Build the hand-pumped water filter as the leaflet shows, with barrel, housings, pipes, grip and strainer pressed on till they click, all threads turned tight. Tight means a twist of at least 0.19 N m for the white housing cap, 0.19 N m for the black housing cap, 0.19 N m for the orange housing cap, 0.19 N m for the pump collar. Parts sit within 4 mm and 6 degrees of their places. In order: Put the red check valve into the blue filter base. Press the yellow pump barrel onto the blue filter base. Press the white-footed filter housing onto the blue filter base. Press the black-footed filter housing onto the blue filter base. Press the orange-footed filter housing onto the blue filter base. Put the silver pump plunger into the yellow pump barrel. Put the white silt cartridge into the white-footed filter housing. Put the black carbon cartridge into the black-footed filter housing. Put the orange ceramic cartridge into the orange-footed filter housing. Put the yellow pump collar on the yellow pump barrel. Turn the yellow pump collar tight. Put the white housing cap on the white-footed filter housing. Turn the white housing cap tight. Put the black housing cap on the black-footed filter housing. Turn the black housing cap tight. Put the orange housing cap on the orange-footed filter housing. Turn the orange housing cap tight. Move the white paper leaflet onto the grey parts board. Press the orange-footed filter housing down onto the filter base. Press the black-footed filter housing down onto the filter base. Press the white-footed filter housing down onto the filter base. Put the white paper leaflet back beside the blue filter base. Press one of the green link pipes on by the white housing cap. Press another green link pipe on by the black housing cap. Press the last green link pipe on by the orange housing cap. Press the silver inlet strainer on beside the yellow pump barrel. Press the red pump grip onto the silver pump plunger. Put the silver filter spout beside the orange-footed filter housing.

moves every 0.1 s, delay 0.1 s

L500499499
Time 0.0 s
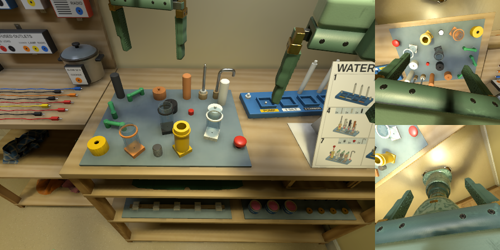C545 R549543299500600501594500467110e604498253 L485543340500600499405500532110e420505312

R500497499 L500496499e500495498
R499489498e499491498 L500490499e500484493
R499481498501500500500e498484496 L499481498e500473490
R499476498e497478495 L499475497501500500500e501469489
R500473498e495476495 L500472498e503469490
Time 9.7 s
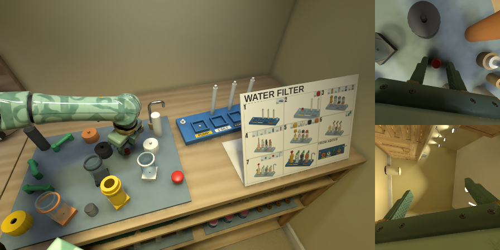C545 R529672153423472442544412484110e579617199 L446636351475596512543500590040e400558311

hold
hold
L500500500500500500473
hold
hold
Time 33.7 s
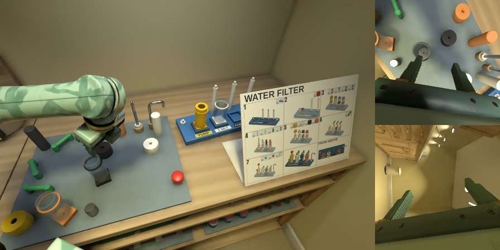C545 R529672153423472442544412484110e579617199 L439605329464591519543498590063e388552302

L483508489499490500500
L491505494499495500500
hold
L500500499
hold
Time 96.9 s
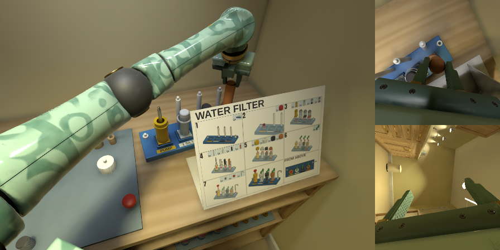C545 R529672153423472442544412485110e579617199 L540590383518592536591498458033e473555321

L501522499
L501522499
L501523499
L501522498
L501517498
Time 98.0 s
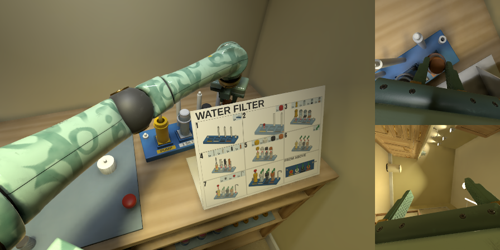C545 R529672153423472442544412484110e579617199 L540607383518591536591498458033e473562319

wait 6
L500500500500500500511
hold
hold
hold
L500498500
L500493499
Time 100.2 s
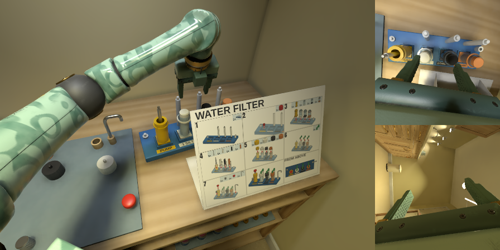C545 R529672153423472442544412484110e579617199 L504588368494596527595497532071e443557325

L437498473492461497500
L438503473493461496500
L441509474494462495500
L447523476495466495500
L454537479496470495500
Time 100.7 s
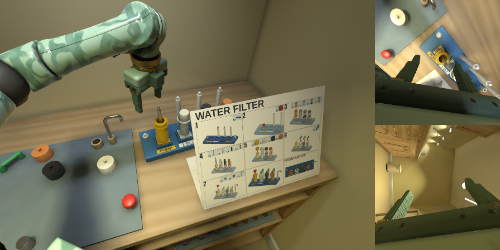C545 R529672153423472442544412485110e578617199 L470588354489599509549498587071e411547320

L457544481497472495500
L458545482498473495500
L461543483499475496500
L464540485500477496500
L471532488500481496500
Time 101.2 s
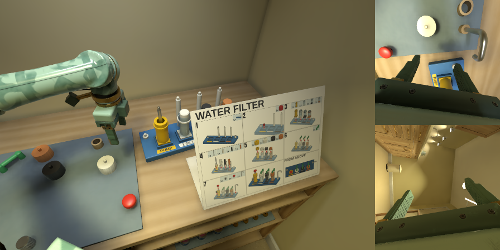C545 R529672153423472442544412484110e578617199 L447611344496600500498500600071e389554303

L479523491500487497500
L489511495500493499500
L497502499
hold
L501500500
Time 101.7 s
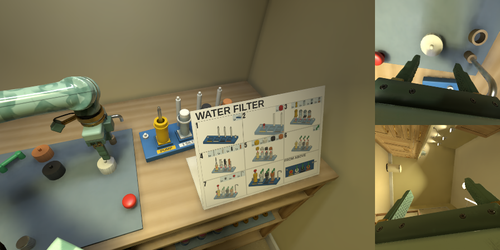C545 R529672153423472442544412484110e578617199 L437622340501600500476500597071e382553295

hold
B497502500
B493504500
B488507500
B483509500
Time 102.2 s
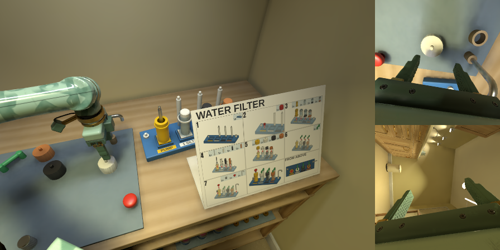C545 R529672153424472442544412485110e578617199 L437622340500600499477501597071e382553294

B479512500
B475514500
B471516501
B468518501
B464520500
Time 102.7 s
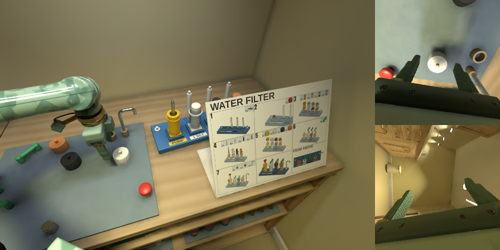C545 R529672153423472442544412485110e578617199 L437622340500600500477501597071e382553294

B462522500
B459523501
B457524501
B456525500
B455525500
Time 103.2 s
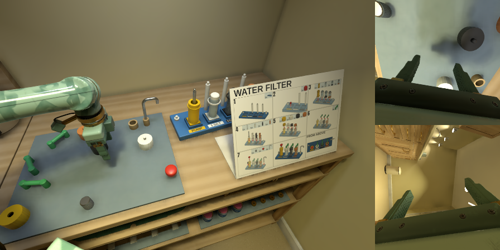C545 R529672153423472442544412485110e578617199 L438622340501600500477501597071e382553295

B455525500
B455526501
B455526501
B457524500
B458523500
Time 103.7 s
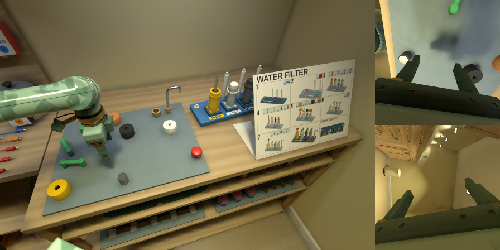C545 R529672153423472442544412484110e577617197 L438622340501600500477500597071e380553293

B460522501
B463521501
B465520500
B469518500
B472516500
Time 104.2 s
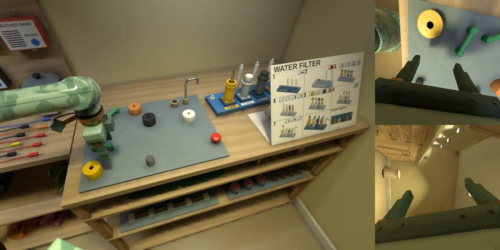C545 R529672153423472442544412484110e577617198 L438622340501600500477500597071e381553294

B476513501
B480511500
B485509500
B490506500
B495503500
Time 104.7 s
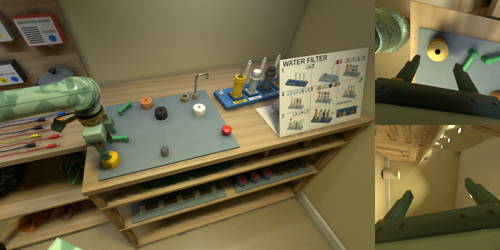C545 R529672153423472442544412484110e578617199 L438622341501600500477500597071e382553295

hold
hold
hold
hold
L499508501
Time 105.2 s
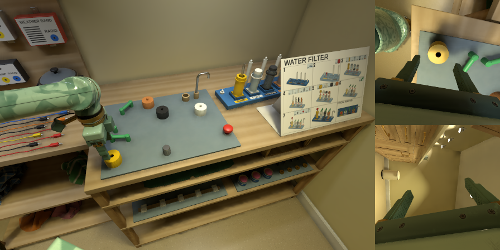C545 R529672153423472442544412484110e578617199 L438622340501600500477500597071e382553295

L499516503
L500518502
L500514501
L500508499
hold
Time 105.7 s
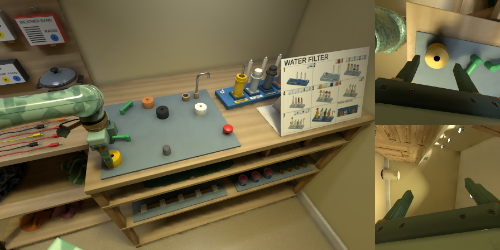C545 R529672153423472442544412484110e578617199 L437629341501600500476501597071e383556295

hold
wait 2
L500503500
L499508500500499500500
L500516499
L500521499
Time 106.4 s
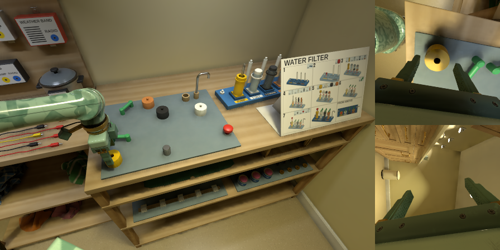C545 R529672153423472442544412484110e578617199 L437631341501600500476501597071e384557296

L500518500
L500511500
hold
L500501500
hold
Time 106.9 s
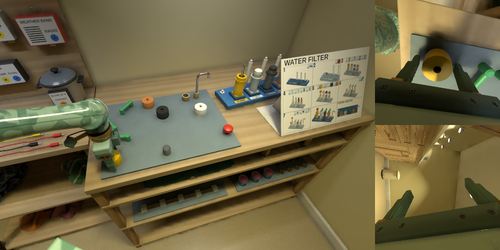C545 R529672153423472442544412484110e578617199 L437639341501600499476501597071e385560296

L500500500500500500475
hold
hold
hold
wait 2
L504487499500496500500
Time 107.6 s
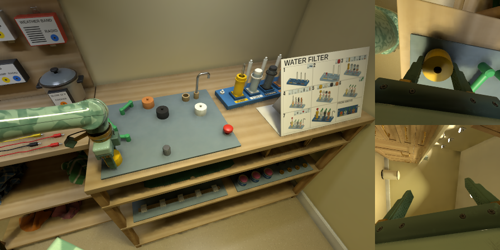C545 R529672153423472442544412484110e578617199 L437639341501600500476501597055e385560296

L511476499500490500500
L524474499500478500500
L536477500500467500500
L539479503501463500500
L537481505501463500500
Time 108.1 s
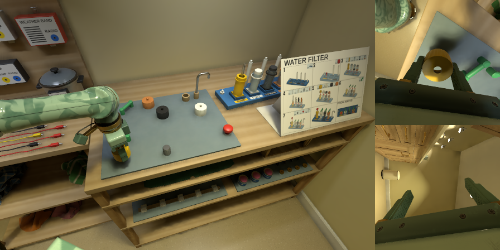C545 R529672153423472442544412485110e578617199 L451627341500600500435500576055e390560302

L529485506500469499500
L521488505500477499500
L511493503500487500500
hold
hold
